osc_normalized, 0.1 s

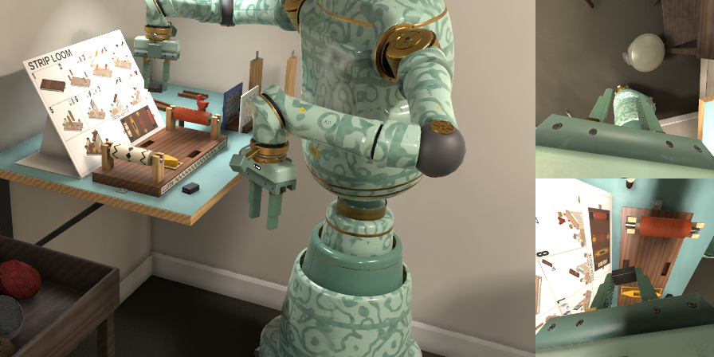R 440 -370 170, 5 8 -100, -89 46 -1, 37. L 431 325 125, 0 0 -100, 26 -97 0, 43. Base. Camera 956 1425 741, -40 -82 -40, -91 40 7

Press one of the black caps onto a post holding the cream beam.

[0.083, 0.127, -0.013, 0.026, 0.015, 0.212, 0.51, 0.000, 0.000, 0.000, 0.000, 0.000, 0.000, 0.22, 0.000, 0.000, 0.000]
